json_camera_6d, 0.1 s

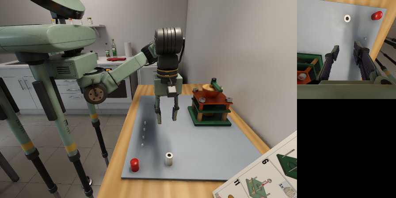R 65 60 482, 5 89 46, -100 6 -2, 42. Base. Camera 429, -4 -89 -45
{"arm": {"position": [0.065, 0.060, 0.482], "rotation": [0.044, 0.453, -0.890, -0.998, 0.062, -0.017], "gripper": 0.042}, "base": [0.000, 0.000, 0.000]}

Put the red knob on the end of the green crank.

{"arm": {"position": [0.017, 0.101, 0.458], "rotation": [0.061, 0.445, -0.894, -0.997, 0.069, -0.033], "gripper": 0.042}, "base": [0.000, 0.000, 0.000]}
